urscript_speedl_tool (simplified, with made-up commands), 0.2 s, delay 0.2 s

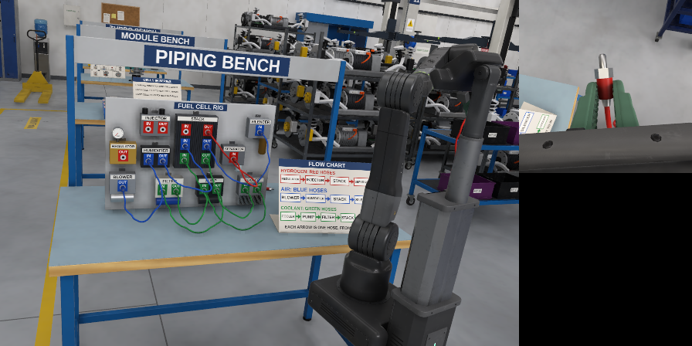R 751 186 1536, 46 82 34, 59 0 -80, 15. Base. Camera 753, 3 30 95, 99 -11 0

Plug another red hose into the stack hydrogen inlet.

speedl(in_tool([0.001, -0.002, 0.001, 0.00, 0.00, 0.00]), a=5)
rq_move(254)
set_base([0.090, 0.225, -0.18])
